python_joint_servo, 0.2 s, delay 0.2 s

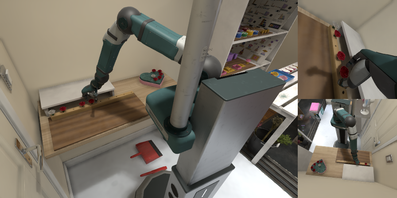R joints -38 63 91 -13 -15, 544 385 71, 12 -10 -99, 65 76 0, 30, tips 15 16 124, 15 78 125, 7 44 74. Torso joints 833. Base. Camera -331 417 734, 70 -36 -61, -41 -91 6
arm.servo_j([-0.662, 1.108, 1.596, -0.221, -0.257])
arm.gripper.move(0.030)
arm.move_thumb(0.015, 0.016, 0.124)
arm.move_index(0.015, 0.078, 0.125)
arm.move_middle(0.007, 0.044, 0.074)
torso.move(0.833)
base.move(0.000, 0.000, 0.000)

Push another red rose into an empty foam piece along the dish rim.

arm.servo_j([-0.662, 1.114, 1.592, -0.225, -0.257])
arm.gripper.move(0.028)
arm.move_thumb(0.015, 0.019, 0.124)
arm.move_index(0.015, 0.075, 0.125)
